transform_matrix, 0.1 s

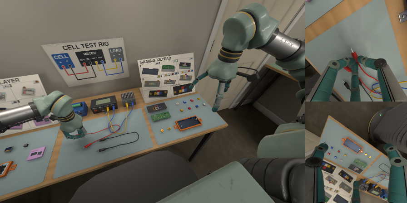R 335 -381 285, 0 0 -100, 0 100 0, 142, tips 0 -82 147, 71 41 147, -71 41 147. L 515 220 47, 2 11 -99, 100 -4 1, 5, tips 0 12 146, 5 -8 144, -7 -8 144. Base. Camera 101 -31 590, 65 -26 -71, -37 -93 0
right matrix: -1.000 0.000 -0.002 0.335 0.000 1.000 0.002 -0.381 0.002 0.002 -1.000 0.285; gripper: 0.142; thumb: 0.000 -0.082 0.147; index: 0.071 0.041 0.147; middle: -0.071 0.041 0.147
left matrix: 0.036 0.999 0.015 0.515 0.994 -0.037 0.106 0.220 0.107 0.011 -0.994 0.047; gripper: 0.005; thumb: 0.000 0.012 0.146; index: 0.005 -0.008 0.144; middle: -0.007 -0.008 0.144
base: 0.000 0.000 0.000

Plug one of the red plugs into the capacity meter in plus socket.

right matrix: -1.000 0.000 -0.003 0.335 0.000 1.000 0.002 -0.381 0.003 0.002 -1.000 0.284
left matrix: 0.397 0.916 0.056 0.522 0.906 -0.401 0.133 0.204 0.144 -0.002 -0.990 0.060; gripper: 0.009; thumb: 0.000 -0.008 0.134; index: -0.013 0.008 0.128; middle: 0.012 0.007 0.129
